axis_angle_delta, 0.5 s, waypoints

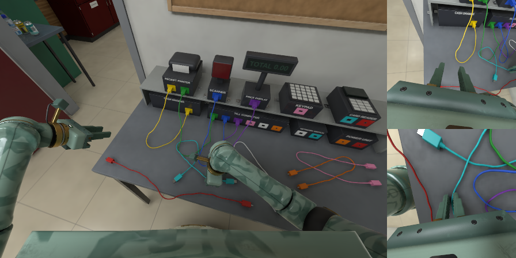R 327 -57 19, 2 16 -99, 100 -9 1, 11. L 431 325 196, 58 -37 -72, -54 -84 0, 34. Base. Head 0 53. Camera 120 0 628, 60 0 -80, 0 -100 0

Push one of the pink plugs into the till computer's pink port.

right position: -0.1 -0.8 4.4; gripper: 2.0
left position: 0.0 0.0 0.0
base: 0.0 0.0 0.0
